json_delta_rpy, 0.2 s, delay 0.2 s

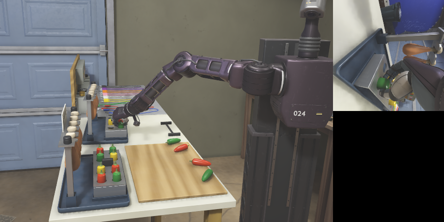R -287 -699 70, -68 -6 -73, 3 -100 6, 22, tips 12 20 105, 20 54 106, 5 53 106, -9 34 50, -18 34 45. Base. Camera 1145 -414 535, -96 -5 -27, -5 100 2

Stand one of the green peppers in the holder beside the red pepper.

{"arm": {"position": {"x": 0.0, "y": -0.1, "z": -0.3}, "grip": 0.50, "thumb": {"thumb_x": 0.5, "thumb_y": -4.8, "thumb_z": 0.1}, "index": {"index_x": 0.0, "index_y": 7.2, "index_z": -0.1}, "middle": {"middle_x": 0.0, "middle_y": 7.9, "middle_z": 0.2}, "ring": {"ring_x": -0.3, "ring_y": -0.7, "ring_z": 1.7}, "little": {"little_x": -0.5, "little_y": -0.9, "little_z": 1.1}}}
